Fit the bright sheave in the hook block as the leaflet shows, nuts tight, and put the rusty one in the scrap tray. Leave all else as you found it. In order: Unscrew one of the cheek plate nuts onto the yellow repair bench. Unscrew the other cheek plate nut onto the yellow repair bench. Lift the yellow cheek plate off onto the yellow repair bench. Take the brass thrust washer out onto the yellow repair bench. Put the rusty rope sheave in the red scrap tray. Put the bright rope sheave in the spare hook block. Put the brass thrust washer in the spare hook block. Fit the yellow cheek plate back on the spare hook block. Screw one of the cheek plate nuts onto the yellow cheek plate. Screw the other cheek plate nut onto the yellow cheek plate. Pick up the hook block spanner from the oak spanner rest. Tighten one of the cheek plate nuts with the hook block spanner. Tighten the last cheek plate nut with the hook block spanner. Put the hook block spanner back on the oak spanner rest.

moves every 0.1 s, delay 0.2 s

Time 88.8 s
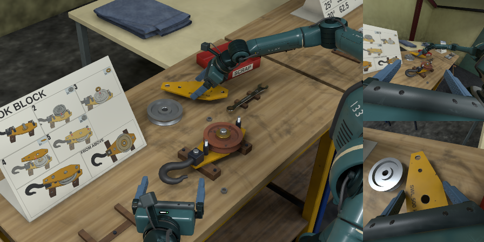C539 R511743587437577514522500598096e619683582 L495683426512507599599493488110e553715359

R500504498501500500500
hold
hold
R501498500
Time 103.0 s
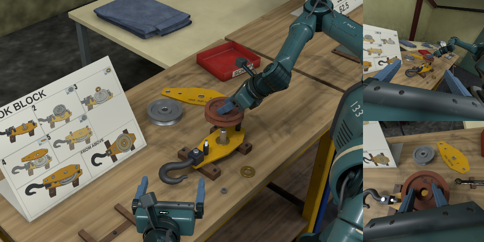C539 R532717537441573534549500587043e610663580 L494683426512507599599493488110e553715359

R507502551501504501500e537502510
R508502551501503500500e535503507
R507501551501503501500e532502505
R508501551501504501500e530503504
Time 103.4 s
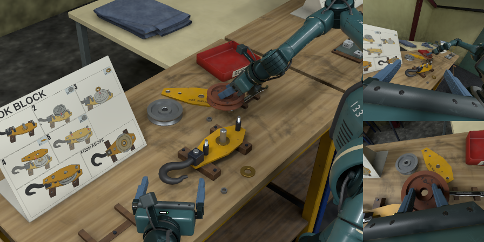C539 R535721563443573537554500584043e627665585 L494683426512507599599493488110e553716358

R508501550500504501500e526502502
R507501550500503501500e520500500
R507502550501503500500e515500500
R507501551501504500500e513501500
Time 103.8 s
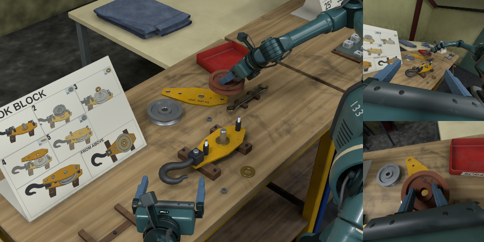C539 R537723583444573539558501581043e638666586 L495683426512507599599493488110e553715358

R508500550501504501500e510502500
R508500550501503501500e507501499
R507500551501503501500e503500500
R507500550501504501500e498501500
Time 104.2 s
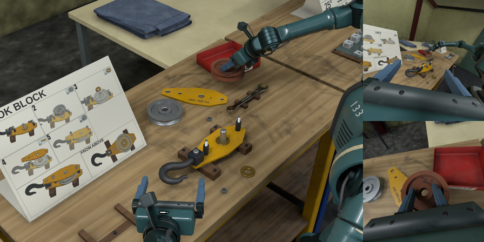C539 R540726609447573542562500578043e643666586 L495683426512507599599493488110e553715358

R507500549501504501500e495501500
R506500548501503501500e491502500
R505499543501503501500e489502501
R504497530e491501501
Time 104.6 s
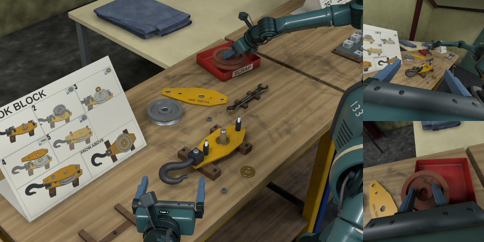C539 R542728632449573545566500575043e640667586 L495683426512507599599493488110e553715358

R502496516
R501496507
R500496502
hold
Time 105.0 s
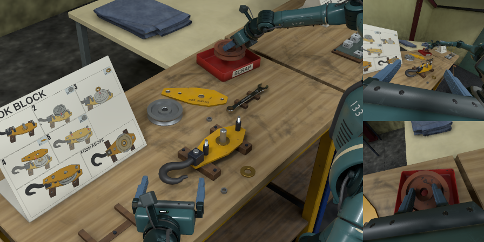C539 R543729642449573546567500574043e638667586 L495683426512507599599493488110e553715358

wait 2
R500495499
R500496499501501501500
R501501497
R501509494
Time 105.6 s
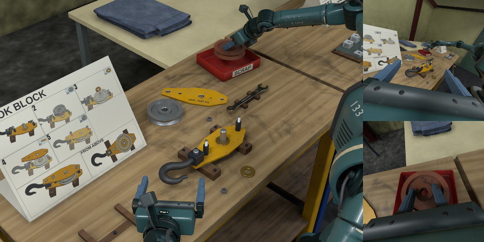C539 R543729642449573546568500574043e637668586 L494683426512507599599493488110e553715359

R501515496
R500517498
R501514499
R501510498
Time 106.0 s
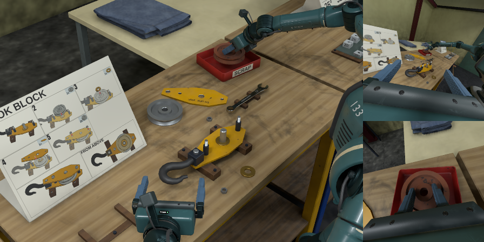C539 R543736641449573547568501573043e636670586 L495683426512507599599493488110e553715359

R501505498
R501502499
hold
hold
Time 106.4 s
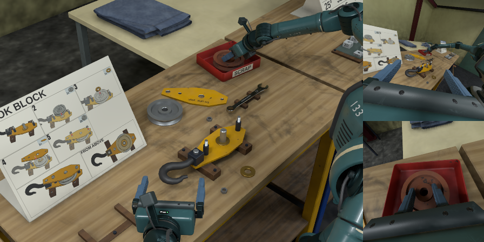C539 R543742640449573547568501573043e634672586 L494683426512507599599493488110e553715359

hold
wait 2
R501494499
hold
hold
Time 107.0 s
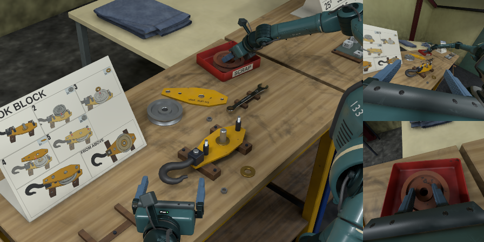C539 R543742640450573547568501573043e634672586 L494683426512507599599493488110e553715359

hold
R500497499500500500510
R500496499500500500518
hold
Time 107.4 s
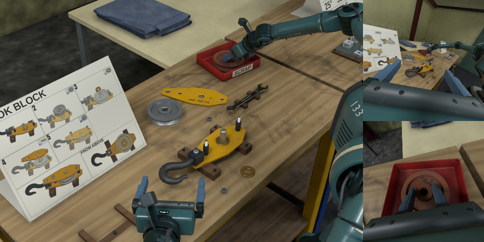C539 R542741641449572547568501573047e634671586 L495683426512507599599493488110e553715359

hold
hold
R501501500
R501496500
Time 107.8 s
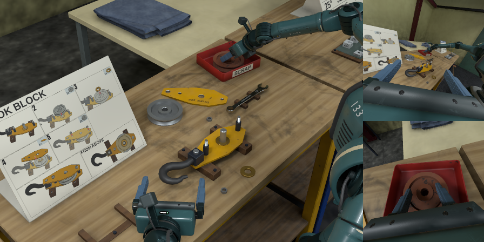C539 R543741640449573547568501573061e635671586 L495683426512507599599493488110e553715359

R500491499
R497485496
R493482491
R484487479500498500500e497493500
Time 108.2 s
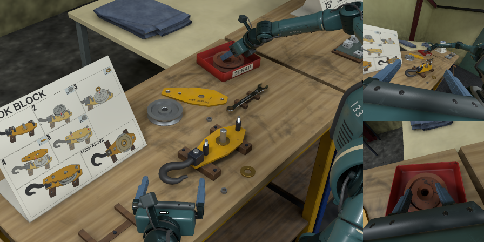C539 R543737640450573547568500573061e636670586 L495683426512507599599493488110e553715359

R476494467500497500500e488494500
R471499460500496499500
R469500458500496499500
R469501458500496500500
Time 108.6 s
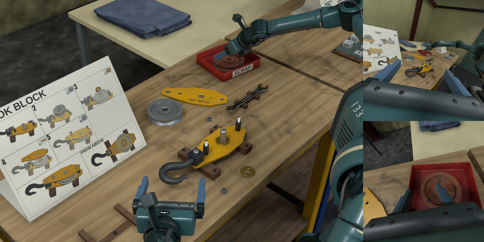C539 R533733627448573545565500576061e632668586 L495683426512507599599493488110e553715359

R469501457500496500500
R469501457499496500500
R468500457499496500500e471498493
R468501457500496500500
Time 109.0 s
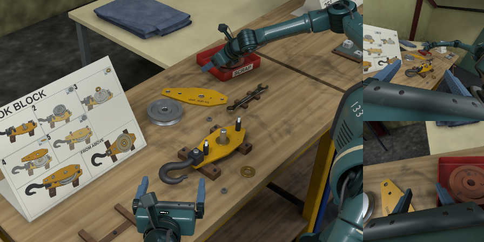C539 R518733605445573541560500580061e622669584 L495683426512507599599493488110e553715358

R469500457500495500500
R470501458500495500500
R469500458500496500500e468501486
R469500458501496500500e468500484
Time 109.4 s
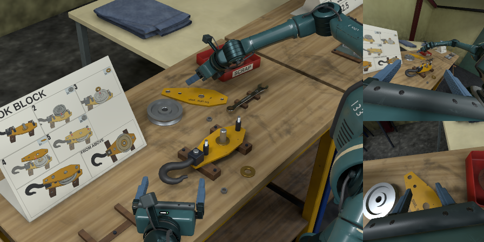C539 R506733588443573537555500583061e609670580 L495683426512507599599493488110e553715359

R469499458501496500500e469503482
R470500460500496500500e469503480
R473500463500497500500e473503480
R481501473500498500500e482501485
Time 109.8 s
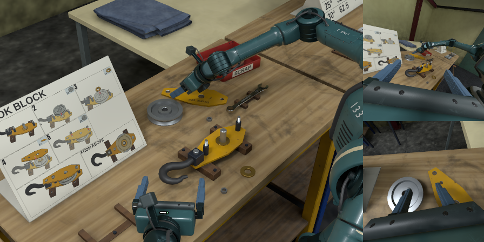C539 R493734570441573534550500587061e594670572 L495683426512507599599493488110e553715358

R488500483500498501500
R494499493
R498500497
hold
